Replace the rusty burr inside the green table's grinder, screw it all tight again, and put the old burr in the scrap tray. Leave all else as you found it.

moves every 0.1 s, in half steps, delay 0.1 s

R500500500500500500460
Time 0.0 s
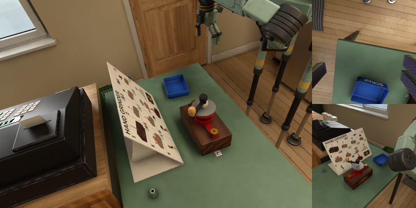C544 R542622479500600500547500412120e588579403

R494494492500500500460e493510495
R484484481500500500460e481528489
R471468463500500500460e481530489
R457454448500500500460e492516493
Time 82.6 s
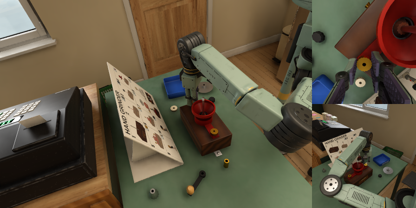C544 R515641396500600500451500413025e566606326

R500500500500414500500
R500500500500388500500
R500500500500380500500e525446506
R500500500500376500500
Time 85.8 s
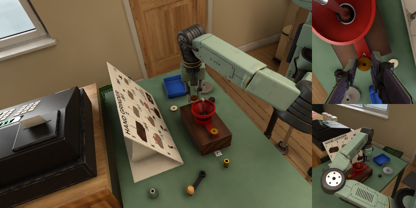C544 R516635398500600500401500514025e571591329

R503480552500596500500e450526529
R504500549500600500500e449538527
R503518543500598500500
R503532534500596500500e476520514
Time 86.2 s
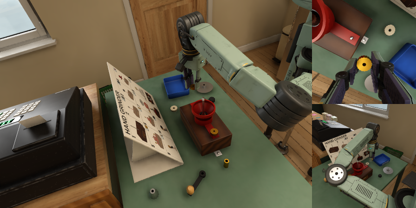C544 R516630408500600500433500574025e561596334

R502538526500596500500e482520509
R503542519500598500500e490516503
R501546515500598500500e491520500
R501548511501600502500e496514497
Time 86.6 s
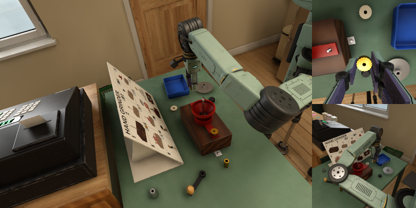C544 R517638414500600500497500600025e557601337

R500550509500600500500e497516495
R501554506500600500500
R500556504500598500500e493532495
R500560504500588500500e498522492
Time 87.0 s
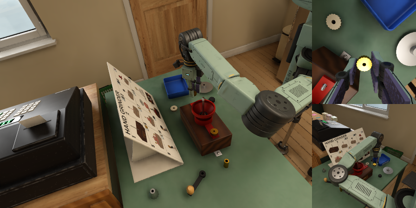C544 R517649416500600500563500578025e555605337

R501556502500574500500e497522495
R501544502501552502500
R500530500501526502500
R500514500500510500500
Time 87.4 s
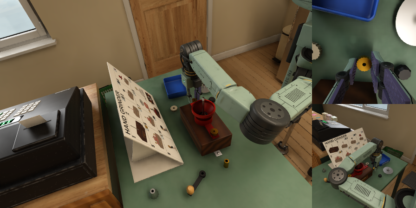C544 R517660417500600500594500534025e554611335

hold
R500500500
hold
R500500500500500500515
R500500500500500500509
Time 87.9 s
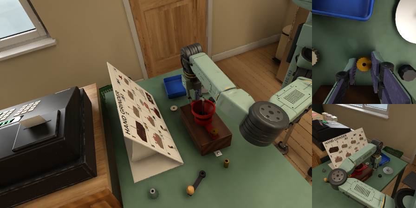C544 R517662417500600500595500530025e554612335

hold
hold
R500496500
R500480500
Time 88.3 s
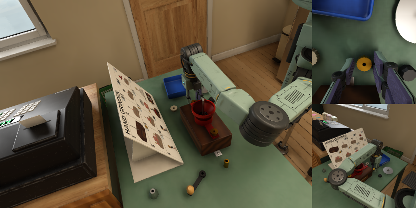C544 R517662417500600500595500530034e554612335

R503458496
R513432491500502500500
R526410481
R539402465500502500500
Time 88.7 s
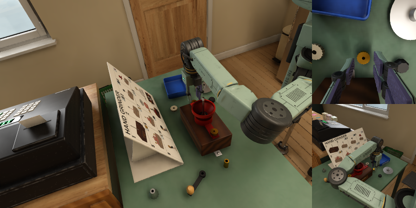C544 R518654416500600500596500530034e555608335

R548406452500504500500
R551416437e566458458
R551428428499504498500e580456454
R547436414499504498500e580472454
